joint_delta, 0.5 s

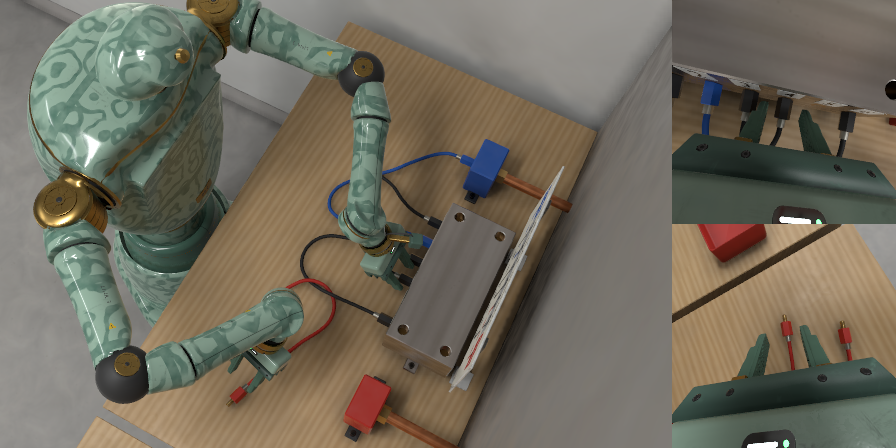R joints 105 43 -112 106 -144 131 120, 443 -316 926, -16 -52 -84, -96 27 1, 44. L joints 93 12 -102 79 -146 78 56, 624 33 890, 52 0 -86, 0 -100 1, 44. Torso joints 298. Base. Camera 708 -504 2415, -16 35 -92, 88 47 2

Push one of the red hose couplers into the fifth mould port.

L583676505751517539470500 B500500500
